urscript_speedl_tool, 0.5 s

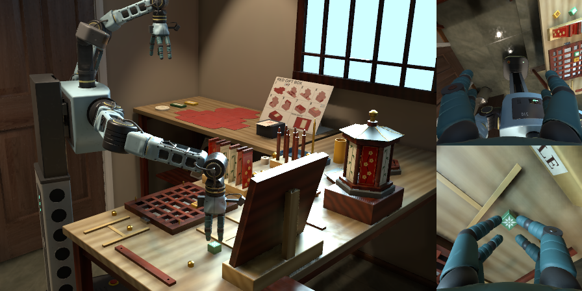R 1 703 1317, 0 100 0, -6 0 -100, 22, tips 19 -19 131, 19 19 131, -19 18 131, -19 -19 131. L -247 262 2107, 0 100 0, 45 0 -90, 112, tips 19 66 131, 19 -66 131, -19 -66 131, -19 66 131. Base. Camera 765, 0 30 95, 100 -2 0

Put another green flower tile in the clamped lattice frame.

speedl(in_tool([-0.001, -0.001, 0.052, 0.00, 0.00, 0.02]), a=5) # right
rq_move(223) # right
set_thumb([0.000, 0.007, -0.001]) # right
set_index([0.000, -0.008, -0.001]) # right
set_middle([0.000, -0.007, -0.001]) # right
set_ring([0.000, 0.007, -0.001]) # right
speedl(in_tool([0.000, 0.000, 0.000, 0.00, 0.00, 0.00]), a=5) # left
rq_move(0) # left
set_thumb([0.000, 0.000, 0.000]) # left
set_index([0.000, 0.000, 0.000]) # left
set_middle([0.000, 0.000, 0.000]) # left
set_ring([0.000, 0.000, 0.000]) # left
set_base([0.000, 0.000, 0.000])
